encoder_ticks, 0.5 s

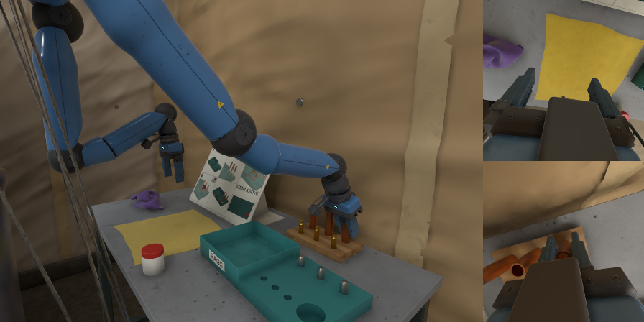R joints 7 35 43 0 -53 0, 709 -287 54, 42 -4 -91, -11 -99 0, 28. L joints 0 -8 127 0 -114 0, 382 216 172, 9 0 -100, 0 -100 0, 94. Torso joints 773. Base. Camera -5 -685 399, 60 78 -18, 79 -61 0
2122,2441,2543,2051,1444,2044,28,2048,1958,3492,2048,750,2048,94,773,0,0,2048

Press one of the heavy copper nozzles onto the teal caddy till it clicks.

2124,2419,2619,2051,1390,2043,0,2048,1957,3494,2048,750,2048,94,773,0,0,2048
